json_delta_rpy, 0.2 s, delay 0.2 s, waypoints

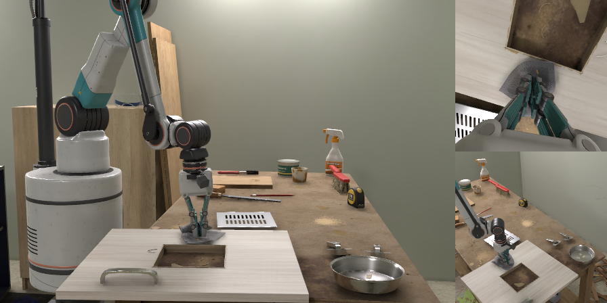R 162 -459 44, 5 -4 -100, -82 57 -7, 7. Camera -566 -1511 414, 61 78 -13, 79 -61 0

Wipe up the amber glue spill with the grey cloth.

{"arm": {"position": {"x": 3.6, "y": -0.8, "z": -1.2}, "rotation": {"roll": -0.3, "pitch": 0.1, "yaw": 0.5}}}
